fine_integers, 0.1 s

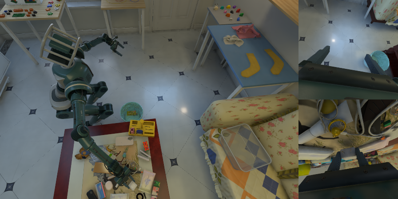R 219 -894 551, 32 -62 -71, 88 48 -2, 43. L 492 277 710, 65 -29 -70, -41 -91 -1, 110. Base. Camera 298 -952 1738, 21 48 -85, 93 -35 3
21859,-89391,55127,12356,20880,-5283,4319,49236,27688,71037,26986,-5870,11277,11000,0,0,0

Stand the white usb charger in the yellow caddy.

21707,-87172,58300,12146,21009,-5431,2836,49236,27686,71058,26976,-5871,11279,11000,-2,-5,4
